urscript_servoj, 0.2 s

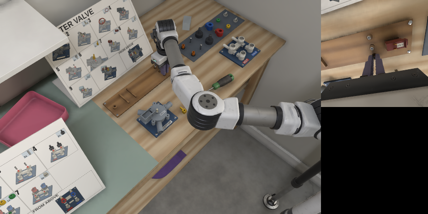R joints -48 94 92 82 86 89 -34, 825 75 33, 0 0 -100, 0 -100 0, 8. Torso joints 609. Base. Camera 299 631 931, 38 -39 -84, -71 -70 0
servoj([-0.8398, 1.6432, 1.6088, 1.4298, 1.4974, 1.5469, -0.5854])
rq_move(237)
set_torso([0.609])
set_base([0.000, 0.000, 0.0000])

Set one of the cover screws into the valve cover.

servoj([-0.8382, 1.6420, 1.6105, 1.4259, 1.4992, 1.5461, -0.5833])
rq_move(255)
set_base([0.000, 0.000, 0.0001])
